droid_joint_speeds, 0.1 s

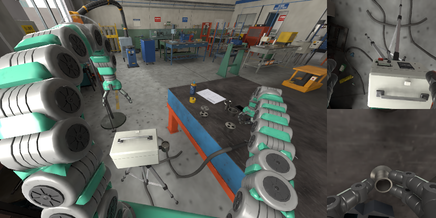R joints 28 25 -1 3 1 29 -59, 783 -570 60, 11 -6 -99, 82 56 6, 19, tips 0 -18 145, 12 18 146, -12 18 146. L joints 9 6 5 17 -10 32 94, 543 361 329, 0 0 -100, 29 -96 0, 126, tips 0 75 145, 12 -74 147, -12 -74 147. Camera 36 11 704, 78 11 -61, 13 -99 0

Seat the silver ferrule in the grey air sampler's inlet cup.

[-0.02, -0.08, 0.00, 0.01, 0.01, 0.06, 0.03, 0.97, 0.000, 0.000, 0.000, 0.000, 0.000, 0.000, 0.000, 0.000, 0.000, 0.00, 0.00, 0.00, 0.00, 0.00, 0.00, 0.00, 0.00, 0.000, 0.000, 0.000, 0.000, 0.000, 0.000, 0.000, 0.000, 0.000]
